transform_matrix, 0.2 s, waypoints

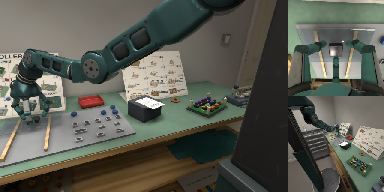R 531 427 43, 0 0 -100, -52 -86 0, 61, tips 0 -39 153, 34 19 153, -33 19 152. Base. Camera -170 290 365, 83 -43 -36, -45 -89 3
matrix: 0.855 -0.519 0.000 0.531 -0.519 -0.855 0.001 0.427 0.000 -0.001 -1.000 0.043; gripper: 0.061; thumb: 0.000 -0.039 0.153; index: 0.034 0.019 0.153; middle: -0.033 0.019 0.152
base: 0.000 0.000 0.000

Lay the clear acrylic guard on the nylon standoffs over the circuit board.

matrix: 0.855 -0.519 0.001 0.531 -0.519 -0.855 0.002 0.427 0.000 -0.003 -1.000 0.039; middle: -0.033 0.020 0.153
